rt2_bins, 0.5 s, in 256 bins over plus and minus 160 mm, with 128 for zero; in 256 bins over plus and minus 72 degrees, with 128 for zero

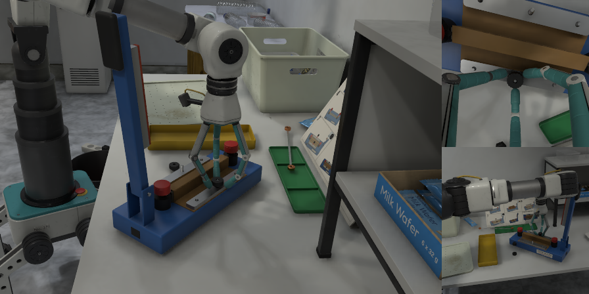R 245 -725 775, 0 -1 -100, 99 10 0, 30, tips 0 -22 199, 18 10 199, -19 11 199. Base. Camera -184 -1440 1282, 46 76 -45, 87 -50 4

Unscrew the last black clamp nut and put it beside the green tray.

0 128 128 128 128 128 24 211 128 128 128 128 128 128 128 128 128 128 128 128
